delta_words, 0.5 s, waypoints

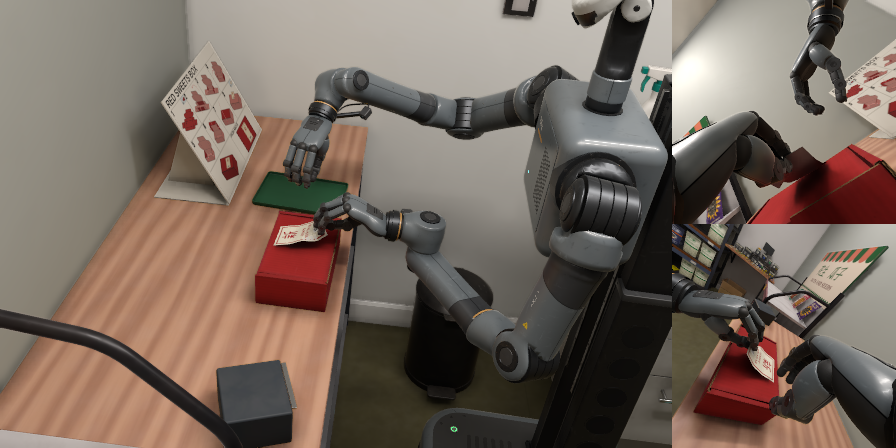R -16 767 1297, -11 97 -22, -41 -24 -88, 30, tips 17 24 124, 26 70 125, 6 70 125, -15 70 121. L 19 809 1183, -84 53 5, 53 85 -4, 0, tips 16 -43 122, 24 -53 124, 6 -55 124, -12 -45 118. Base. Camera 931, 3 56 82, 100 -6 0

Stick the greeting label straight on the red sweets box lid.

R left 4 down 3 near 20 tipaway 2 ccw 3 tipright 2 open 1t500500500i500500500m500500500r499501500 L down 1 away 2 ccw 1t507470484i498522488m500513493r500500500 B500500500
